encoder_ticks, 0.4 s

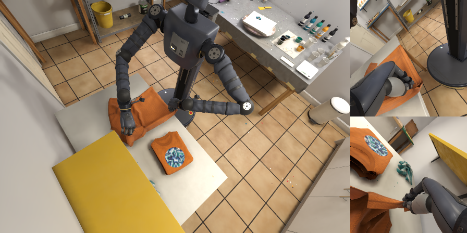R joints 61 5 -66 66 54 -41 -17, 656 126 133, 34 13 -93, 37 89 27, 0, tips 16 40 125, 23 51 126, 7 50 126, -12 47 122, -27 49 110. L joints 49 71 -80 129 88 -51 -51, 305 190 62, 1 5 -100, 15 99 5, 0, tips 13 -47 123, 21 -53 126, 2 -50 127, -12 -47 122, -28 -49 110. Torso joints 704. Base. Camera 812 458 1040, -42 -21 -89, -65 75 13
2744,2108,1296,2799,2666,1582,1855,0,16,40,125,23,51,126,7,50,126,-12,47,122,-27,49,110,2604,2856,1143,3510,3051,1465,1468,0,13,-47,123,21,-53,126,2,-50,127,-12,-47,122,-28,-49,110,704,0,0,2048

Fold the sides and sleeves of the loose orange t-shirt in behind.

2735,2168,1297,2848,2674,1538,1912,0,20,80,102,18,26,114,5,38,119,-12,47,122,-27,49,110,2597,2843,1131,3503,3056,1494,1463,0,21,-81,102,19,-27,114,5,-36,119,-12,-48,122,-28,-49,110,705,0,0,2048
